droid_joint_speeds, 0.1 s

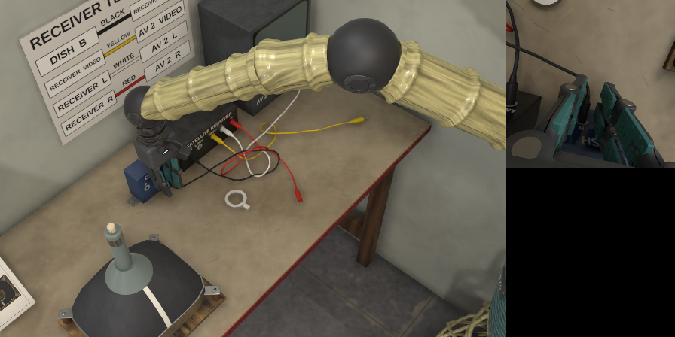R joints 124 -12 -9 68 19 -62 21, 918 -136 60, -8 4 -100, 45 89 0, 21. Torso joints 440. Base. Camera 465 620 1119, 20 -61 -77, -96 -27 -3

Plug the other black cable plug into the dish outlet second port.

[0.05, -0.01, 0.01, 0.04, 0.00, 0.00, 0.00, 0.81, 0.001, 0.000, 0.000, 0.00]
